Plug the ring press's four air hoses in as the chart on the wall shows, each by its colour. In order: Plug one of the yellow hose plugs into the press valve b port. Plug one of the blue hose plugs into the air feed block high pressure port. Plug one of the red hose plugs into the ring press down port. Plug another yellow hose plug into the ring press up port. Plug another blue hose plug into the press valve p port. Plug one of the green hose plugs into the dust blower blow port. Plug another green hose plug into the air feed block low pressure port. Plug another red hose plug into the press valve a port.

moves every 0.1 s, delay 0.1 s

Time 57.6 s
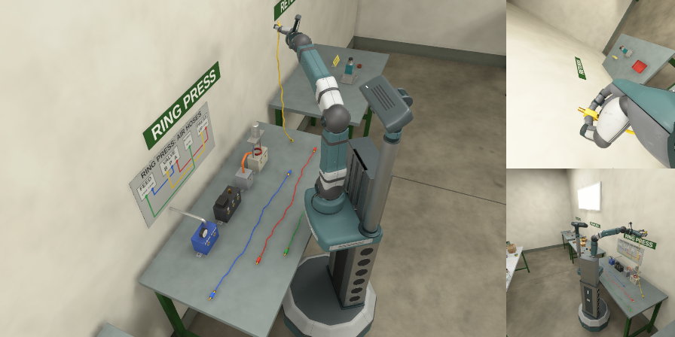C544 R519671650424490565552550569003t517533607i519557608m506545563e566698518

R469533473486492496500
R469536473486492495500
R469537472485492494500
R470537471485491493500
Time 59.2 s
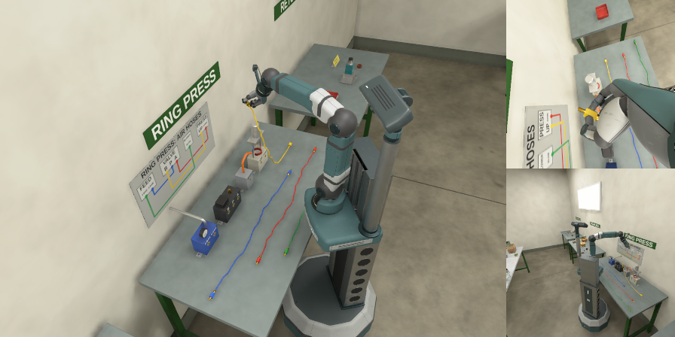C544 R481736598416554510552571548003t516534607i518558608m506545563e571698511

R480541468495491495500
R480541468496491496500
R480542467497491497500
R480542467498491498500
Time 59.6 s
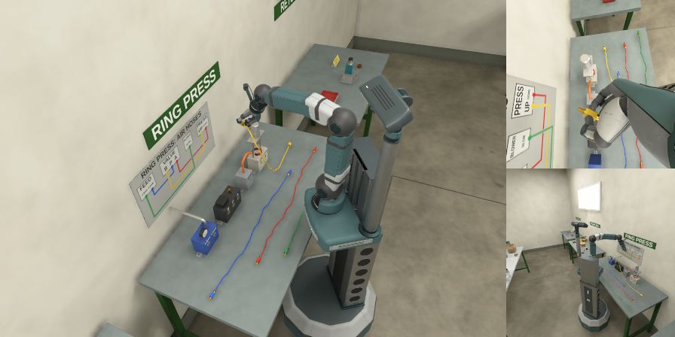C544 R473753584420560496551571550003t516534607i518558608m506545563e571698513

R481542467499491499500
R481542467499490499500
R481542467499490499500
R481542467499491499500
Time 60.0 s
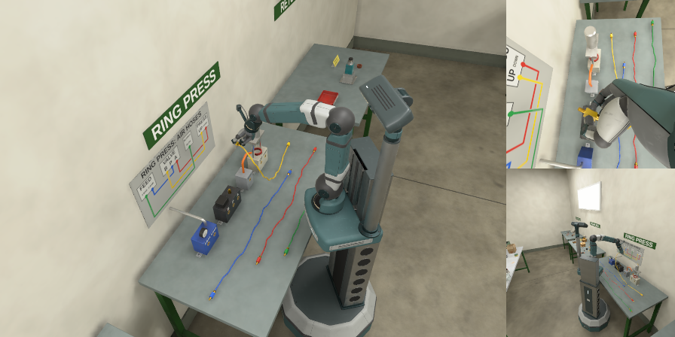C544 R466771571422561485545570555003t516534607i518558608m506545563e570698514

R482542467500491500500
R482542467500491500500
R483543467500491500500
R486545470500492500500
